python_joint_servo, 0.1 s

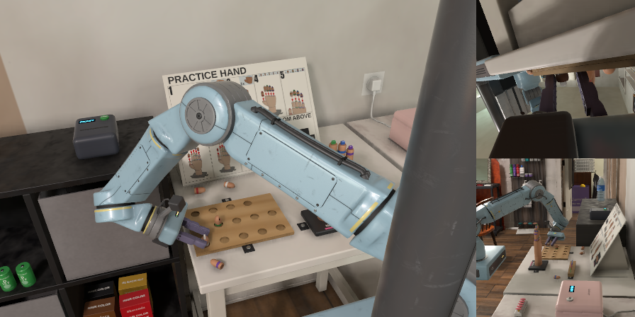R joints -35 65 18 80 -75 127 -47, 422 272 24, -33 -82 -46, 92 -38 2, 27. Torso joints 471. Base. Camera -216 359 608, 83 -23 -51, -28 -96 -3
arm.servo_j([-0.615, 1.134, 0.308, 1.390, -1.311, 2.217, -0.822])
arm.gripper.move(0.027)
torso.move(0.471)
base.move(0.000, 0.000, 0.000)

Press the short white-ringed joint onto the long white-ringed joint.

arm.servo_j([-0.617, 1.133, 0.310, 1.394, -1.308, 2.215, -0.816])
